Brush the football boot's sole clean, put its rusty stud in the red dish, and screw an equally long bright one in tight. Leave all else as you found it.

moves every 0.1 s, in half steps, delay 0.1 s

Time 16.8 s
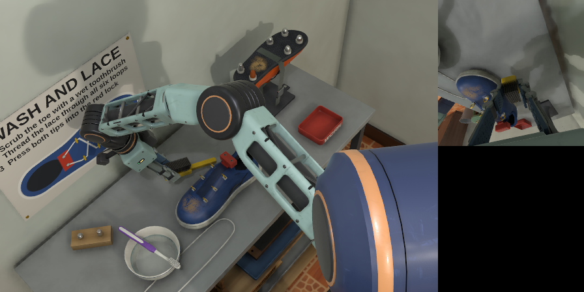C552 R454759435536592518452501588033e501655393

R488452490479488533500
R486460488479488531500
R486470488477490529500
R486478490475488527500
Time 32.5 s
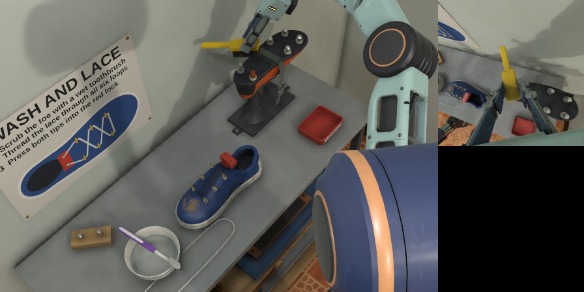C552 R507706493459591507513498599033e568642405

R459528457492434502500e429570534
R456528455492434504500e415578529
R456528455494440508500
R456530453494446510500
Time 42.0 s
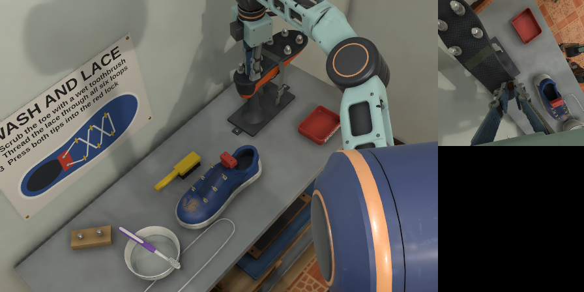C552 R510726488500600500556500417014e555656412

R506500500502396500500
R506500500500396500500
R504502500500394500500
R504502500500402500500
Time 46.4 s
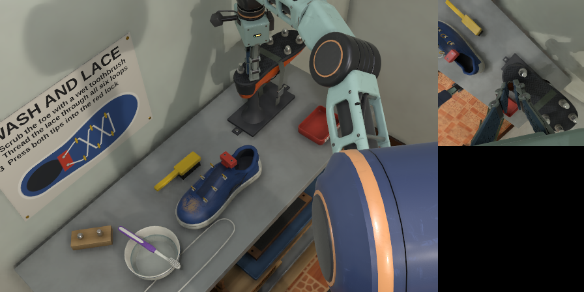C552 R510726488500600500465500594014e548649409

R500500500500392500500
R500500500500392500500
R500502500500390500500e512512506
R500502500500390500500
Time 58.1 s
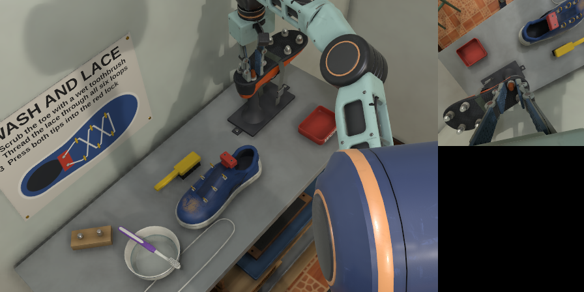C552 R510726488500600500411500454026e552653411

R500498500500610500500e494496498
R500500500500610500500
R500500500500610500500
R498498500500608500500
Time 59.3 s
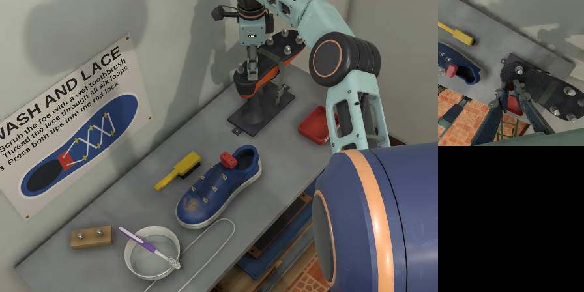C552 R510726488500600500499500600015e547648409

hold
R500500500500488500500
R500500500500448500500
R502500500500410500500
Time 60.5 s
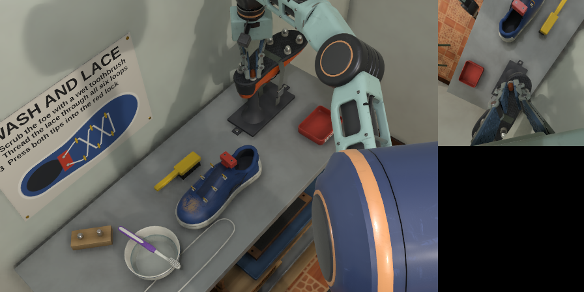C552 R510726487501600499401501484014e550651410

R500500500500390502500
R500500500500392500500
R500500500500392500500
R500500500500392502500e512512504
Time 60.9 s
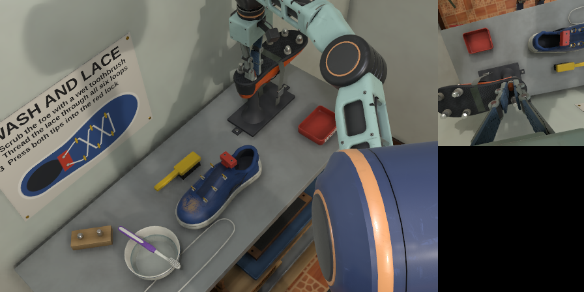C552 R510726488501600500445500416014e552653411

R500500500500392502500
R500502500500392500500
R500502500500390500500
R500500500500392502500e510510504
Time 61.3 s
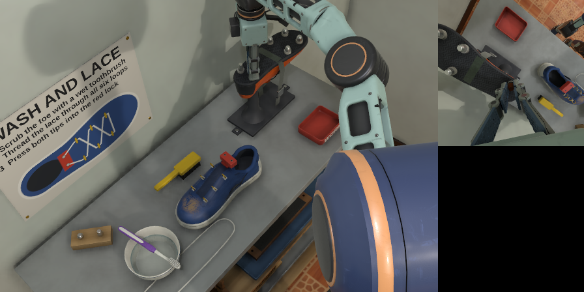C552 R510726488501600501525500403014e554655412

R500500500500392500500
R500500500500390500500
R500498500500392500500
R500498498500390500500e506512504
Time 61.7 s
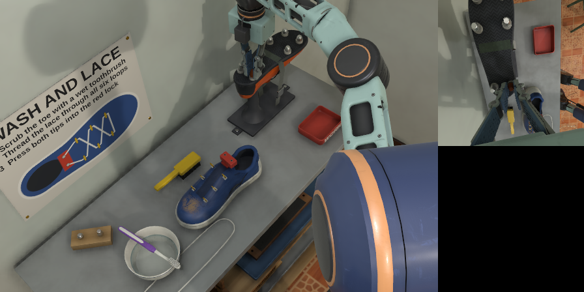C552 R510726488500600501588500453014e555657412

R502496498500390500500
R502496498500402500500
R502496498500444500500
hold
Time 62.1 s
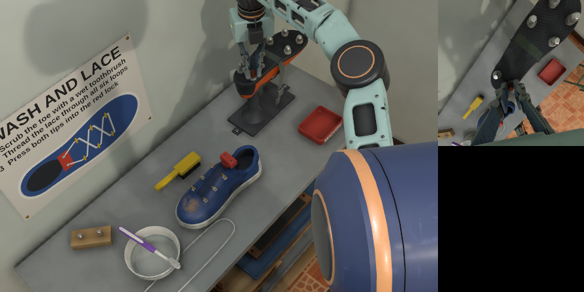C552 R509726488500600501597500525014e556658413

hold
R502496498500500500511
R502498498
R502502498498508500500
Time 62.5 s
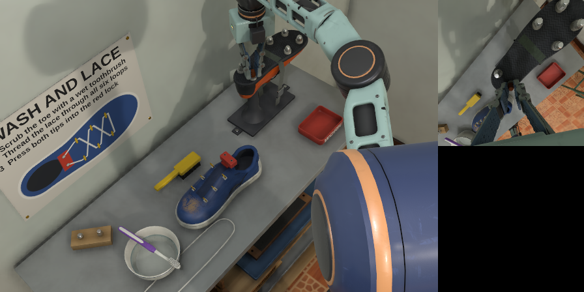C552 R510726488499600501596500529017e557659413

R500504500498548500500
R498502502500588498500e494498500
R498498500500606498500
R500500500500610500500
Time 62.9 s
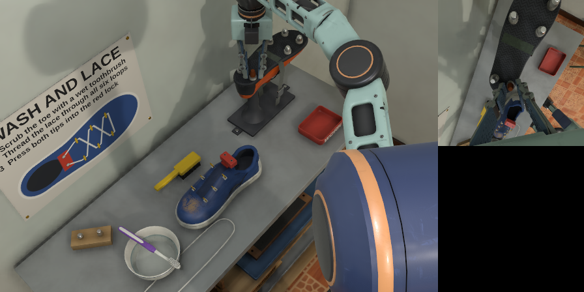C552 R510726488500600500599500484025e556658413

R500500500500608500500
R500500498500606500500e498496500
R500500500500608500500
R500500500500608500500
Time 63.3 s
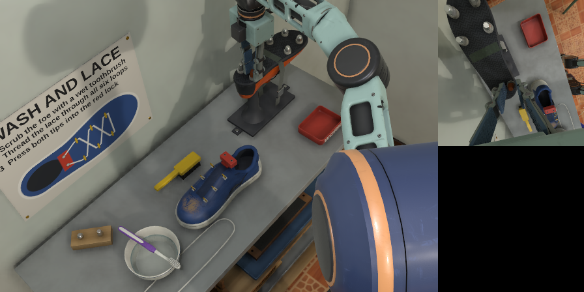C552 R510726487500600500555500416025e555656412

R500498500500608500500
R498500500500608500500
R500500500500610500500e494496500
R500500500500608500500
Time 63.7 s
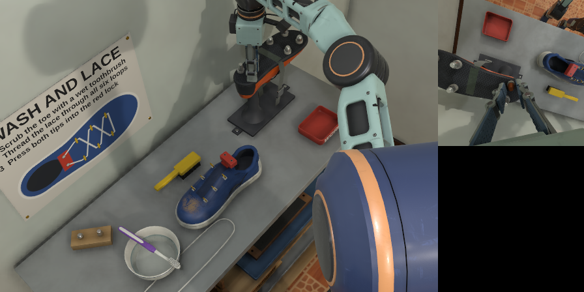C552 R510726488501600501475501403025e553654411

R502500500500608500500
R500500500500608500500
R500500500500610500500e494496498
R500500500500610500500
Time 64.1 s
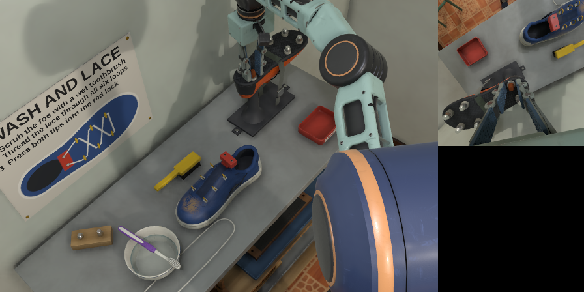C552 R510726488501600500412501453025e552652411

R500500500500608502500
R500498500500608502500
R500500500500608500500
R500500500498608500500e492498500
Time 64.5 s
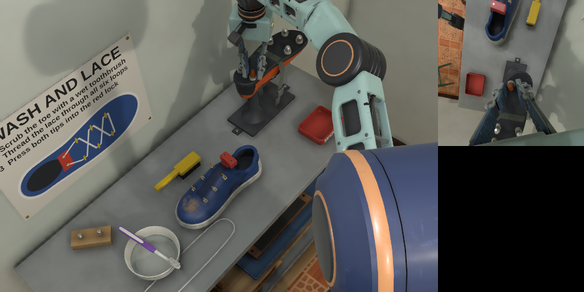C552 R510726488500600500406500533025e551650410

R498500500500608500500
R502500502500610500500
R500498500500610500500
R500498500500602500475e494494498
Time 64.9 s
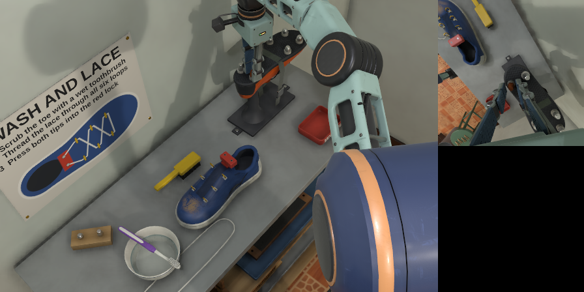C552 R510726488500600500461500592025e548649409

R500500500500562500500
hold
hold
hold
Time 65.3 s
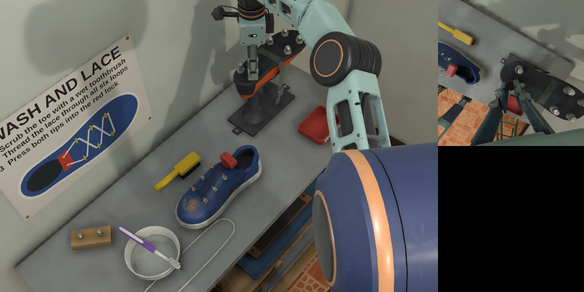C552 R510726488500600500498500600015e548648409

hold
R500500500500492500500
R500500500500454500500
R500500500500414500500
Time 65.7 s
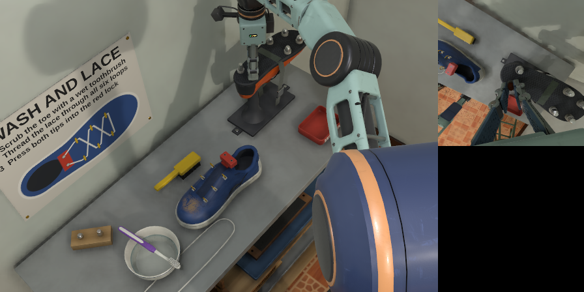C552 R510726488500600500491500600014e548648409

R500500500500396500500
R500500500500392500500e512512506
R500500500500390500500
R500500500500392500500
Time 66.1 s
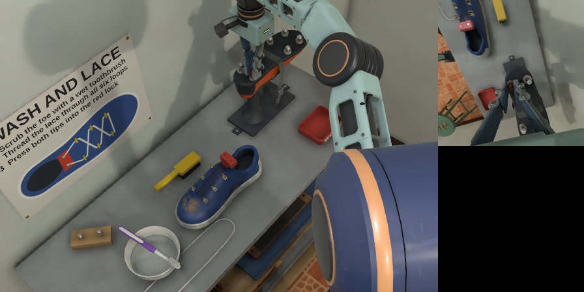C552 R510726488500600500423500564014e549650410

R500500500500390500500
R500500500500390500500
R500500500500392500500e512512504
R500500500500390502500
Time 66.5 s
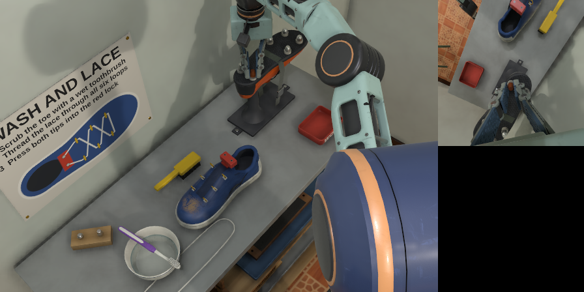C552 R510726488501600500401501486014e550651410

R502500500500390502500
R502500500500392500500
R502500500500390500500
R502500500500390500500e510512504
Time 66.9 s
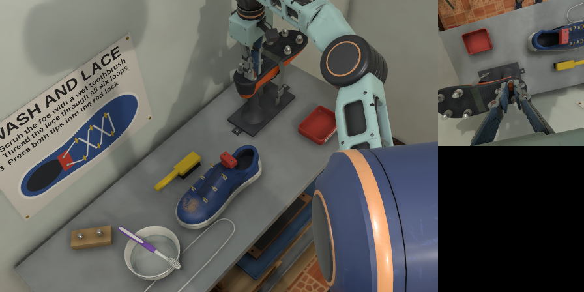C552 R510726488500600500443500418014e552653411

R502500500500392500500
R502500500500390500500
R502500500500390500500
R502500500500392500500e508512504
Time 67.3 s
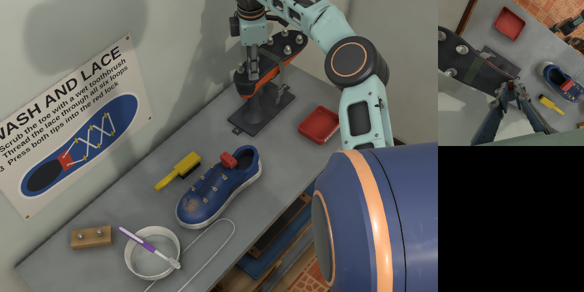C552 R510726488500600501522501403014e554655412

R502500500500390500500
R502500500500390500500
R502498500500392500500
R502498500500392500500e504512504
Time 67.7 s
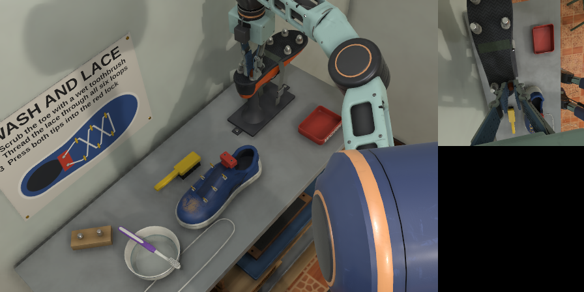C552 R510726488500600501587500451014e555657412

R502496500500392500500
R500496500500400500500
R500498500500438500500
R498500500500476500500
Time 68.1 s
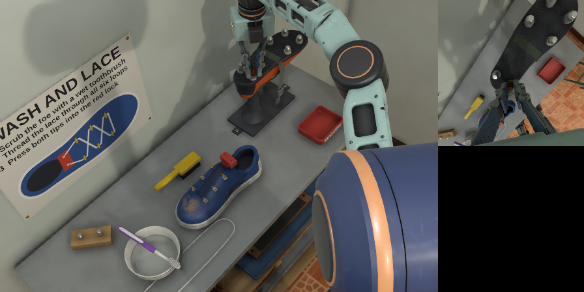C552 R510725488500600500597500524014e556659413

hold
hold
R504484498504504500500
R512470498508506500500
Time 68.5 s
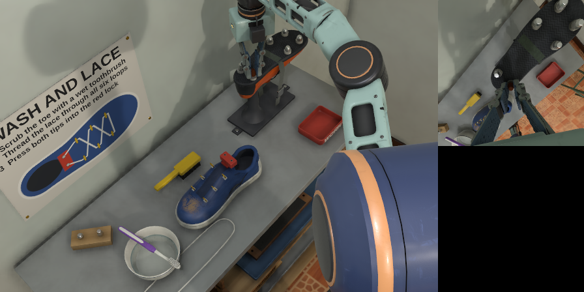C552 R510725488500600500596500528014e556659413

R528484495514510502500
R544514495518512501500e587476481
R564540492522516501500
R574556488526518503500
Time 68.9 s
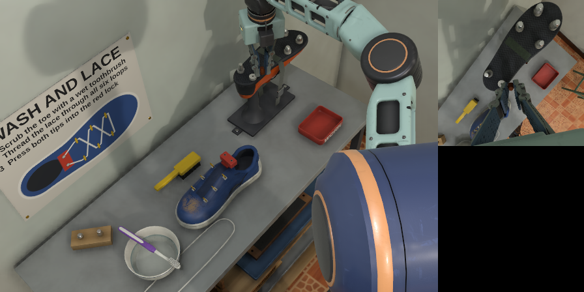C552 R517724487501599513598497520014e568652410

R577564483526518505500
R578564485526518505500e589484455
R578562487526518505500e577490457
R580564485528518507500e569492458
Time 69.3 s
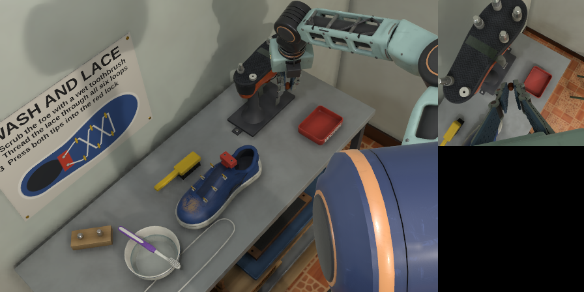C552 R534738484501594533600497506014e590647401

R574566486528518509500e559500462
R570572486528518509500e551514472
R562574488526516507500e551536480
R550570490524514507500e554558486
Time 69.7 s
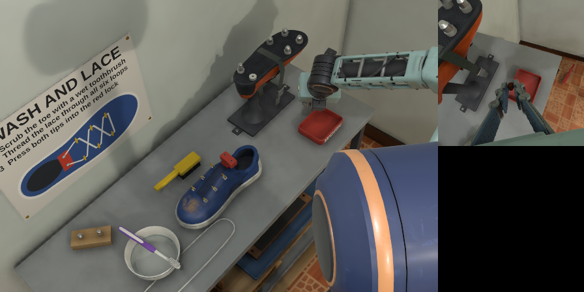C552 R550753481500585552600504492014e603648393

R532556495518510505500e542560493
R516538499510506504500e526546497
R506520500504502502500
hold
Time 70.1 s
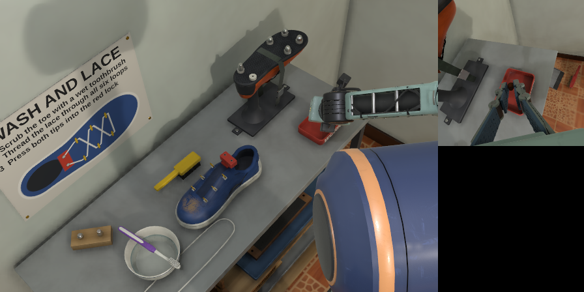C552 R556764479500579561599510487014e612659391

hold
hold
R500518498
R498538496
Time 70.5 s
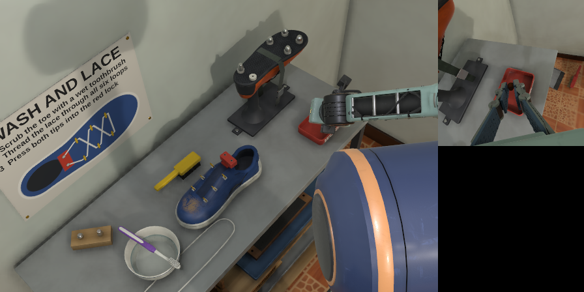C552 R556765479500579562599510487014e613661391

R498542498
R498534498500500500512
R500522496
hold
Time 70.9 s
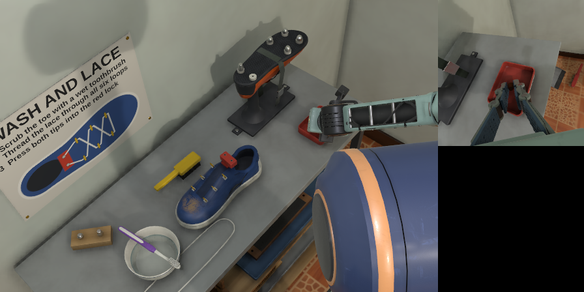C552 R555773479500579562599510487018e613667393

hold
hold
hold
hold
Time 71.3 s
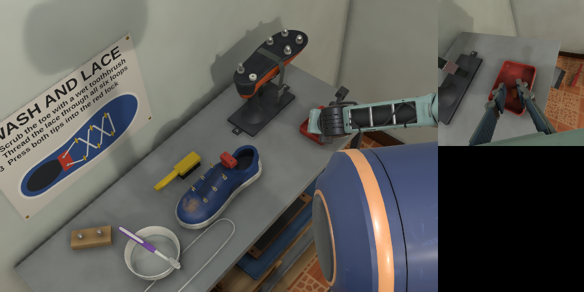C552 R556773478500579562599510487026e613667393

hold
R498478500498504502500e504490494
R492450496498506506500
R476428487498512514500
R455420475499516520500
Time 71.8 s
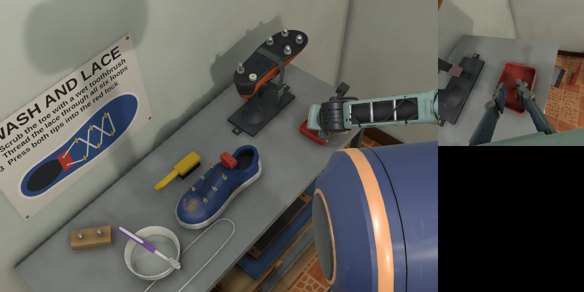C552 R555768478500579561598512484026e613664391

R437420468501520524500e502468486
R429428462501522528500e504484490
R423434459499522530500e502488494
R421438457497522530500e496492500
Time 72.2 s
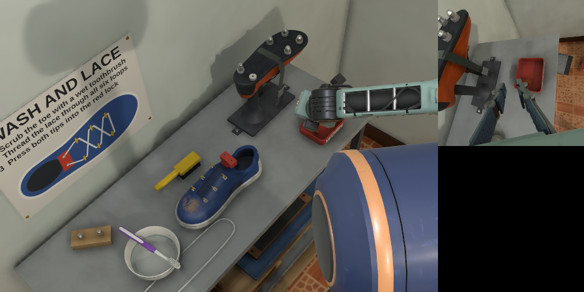C552 R543751471495579562591529471027e613656388

R416446455495522532500e488500508
R410456453495522534500e486506514
R406468451493522532500e477516527
R404478449491522532500e473522533
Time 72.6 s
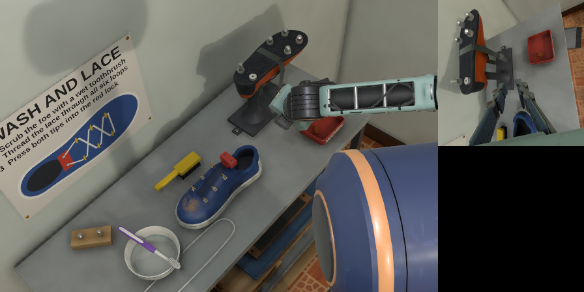C552 R524739461486578561575548455027e612656390

R404488449489520532500e467530537
R402494447487520532500e461536541
R402496447485520531500e453534544
R402498447485520529500e445532544
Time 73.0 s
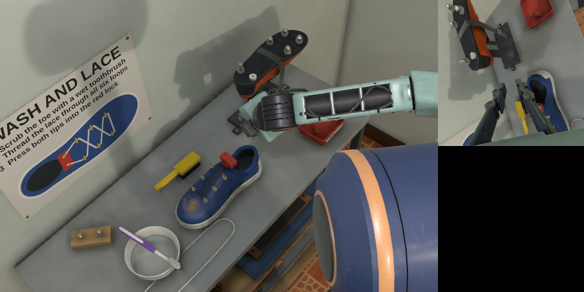C552 R503735450477579557553559440026e604662398

R404500447483522527500e435530544
R402500445481522525503e427526542
R402498445479522521500e419524541
R404498447477522519500e413524537
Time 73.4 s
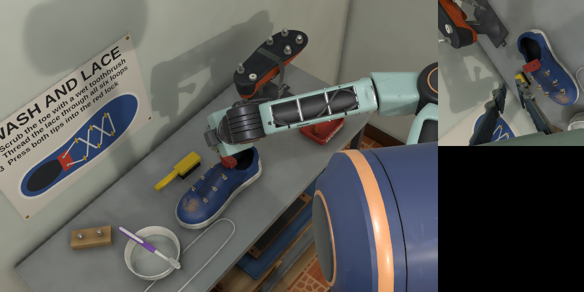C552 R482735438470580551530559425027e590668407

R404498447477522517500e405520531
R406498447476524513500e401516525
R406502445474524511500e399518519
R404506445472526509500e396520513
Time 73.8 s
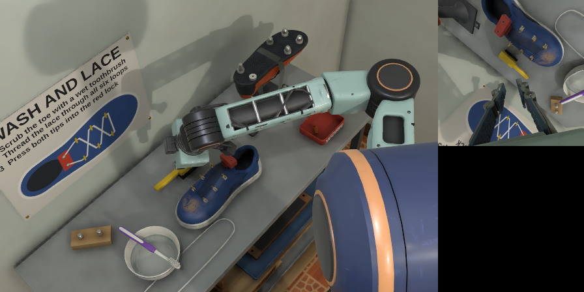C552 R461735426469585542508546412029e569672415

R406516447472528505500e390520506
R406526447470528499500e380522496
R410536447470530495500e380526488
R416544451472530491500e385528480
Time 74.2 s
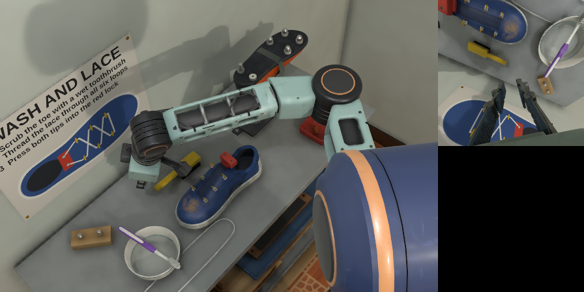C552 R440738414474592528487526404029e543677416

R420554453472530487500e379532468
R422562455473530483500e383536458
R427560458475530481500e384534446
R435554462479528483500e398528441
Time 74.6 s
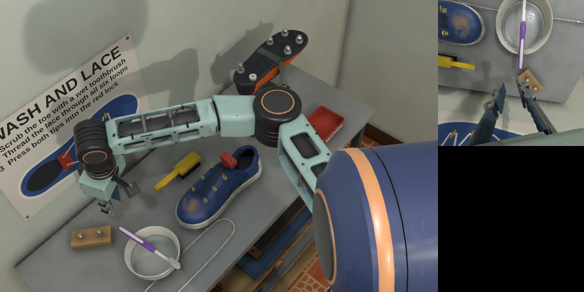C552 R422750403490599511466507406029e516684408

R455550473486520488500e432526454
R478540489494512494500
R494520498
hold
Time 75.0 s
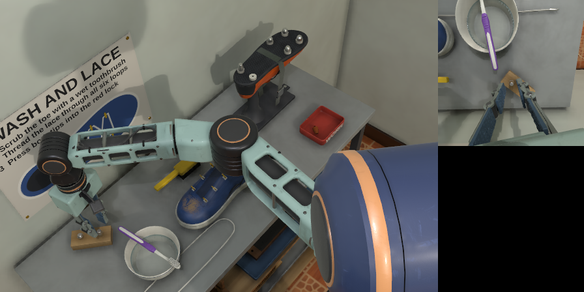C552 R412761397502600500452501412029e499689398

R500500502
hold
hold
hold
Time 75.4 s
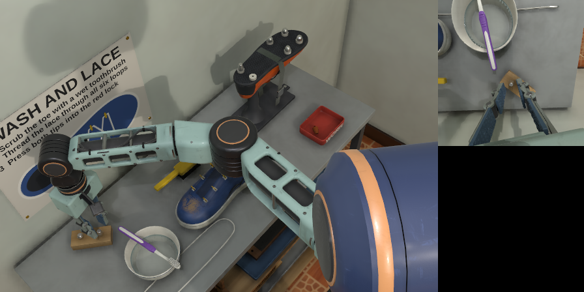C552 R412761397501600500452501412029e499689398

R498504502500464500500
R496510504498430500500e496504496
R496516506498418502500e500510500
R496520506500416502500e496512498
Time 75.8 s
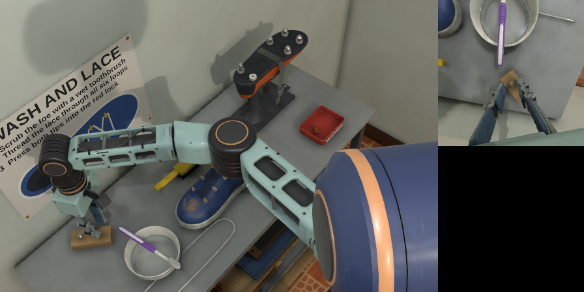C552 R411763398501600500484500401029e499690398

R496518504502416500500e498506496
R498518500500416500500e500504498
R500518500500416500500e502506500
R500512502500422500500e504504500
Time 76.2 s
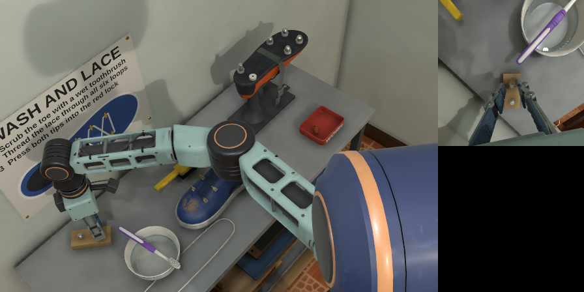C552 R411767398500600500546500411029e498691397

R500508500500452500500e502502500
R500506500500484500471e502502500
hold
hold
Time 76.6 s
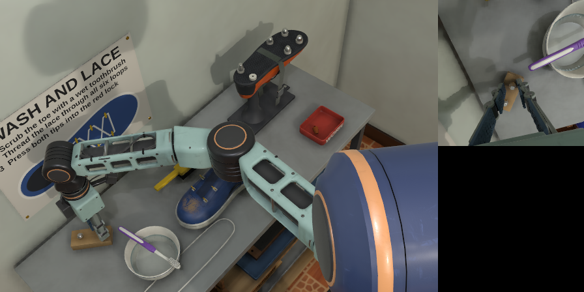C552 R411769399500600500570500428026e498692397

hold
hold
hold
hold
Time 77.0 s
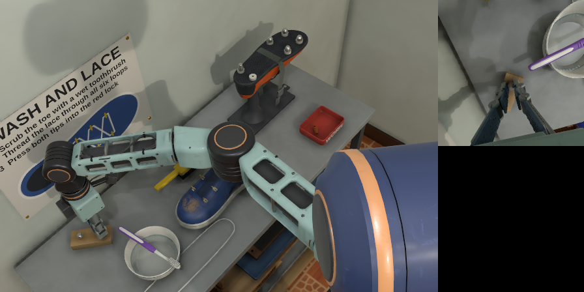C552 R411769399500600500570500428014e498692397

hold
R504478504500496502500
R510456510502494504500
R529442527506488508500e551472536
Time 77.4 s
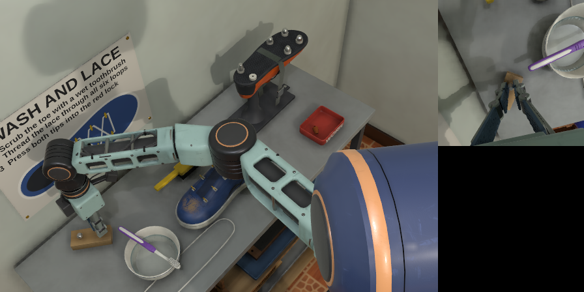C552 R411765399499600501571502430014e499691398

R548442544510482514500e578476551
R560442556513480516500e600474555
R564442562515480516500e604472549
R566450562516480511500e597476537
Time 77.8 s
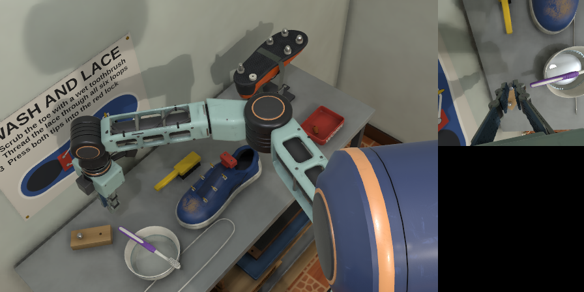C552 R422752409487599509579516440014e515685408

R568452562518480509500e597474529
R570456564518478505500e593478521
R570458566516480501500e584476513
R570464566516482499500e578474507
